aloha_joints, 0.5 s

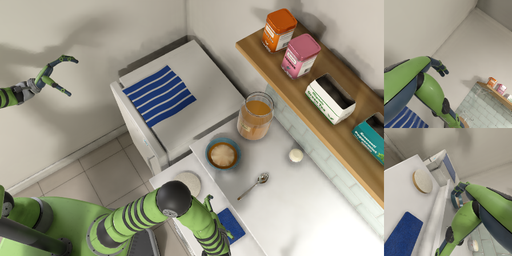R joints 38 17 -57 129 -105 -73 -22, 236 -629 182, 45 -32 -83, 74 66 14, 118, tips 15 -51 124, 23 134 127, 6 134 127. L joints -7 18 -12 121 -67 -70 96, 594 80 520, 4 -100 -4, -91 -2 -41, 118, tips 15 27 141, 23 -110 144, 6 -110 144. Torso joints 524. Camera -97 -590 1668, 44 11 -89, 21 -98 -2
[-0.114, 0.306, -0.211, 2.111, -1.163, -1.213, 1.681, 1.00, 0.015, 0.027, 0.141, 0.023, -0.110, 0.144, 0.006, -0.110, 0.144, 0.669, 0.296, -1.002, 2.257, -1.830, -1.280, -0.391, 1.00, 0.015, -0.051, 0.124, 0.023, 0.134, 0.127, 0.006, 0.134, 0.127, 0.524]

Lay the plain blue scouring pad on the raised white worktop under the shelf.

[-0.114, 0.306, -0.211, 2.111, -1.163, -1.214, 1.681, 1.00, 0.015, 0.027, 0.141, 0.023, -0.110, 0.144, 0.006, -0.110, 0.144, 0.848, 0.599, -0.869, 2.161, -1.647, -1.333, -0.659, 1.00, 0.015, -0.051, 0.124, 0.023, 0.134, 0.127, 0.006, 0.134, 0.127, 0.524]
